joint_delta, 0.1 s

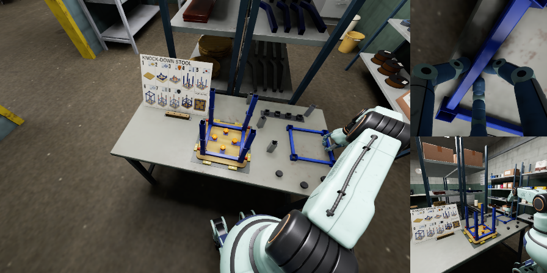R joints 59 73 48 9 55 -131, 313 -585 17, 0 1 -100, 39 92 1, 20, tips 0 -21 147, 11 8 147, -17 10 146. Torso joints 267. Base. Camera 42 195 783, 54 -12 -84, -21 -98 0

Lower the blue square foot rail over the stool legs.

R500499501500499500491t500531481i468480470m535480472 B500500500
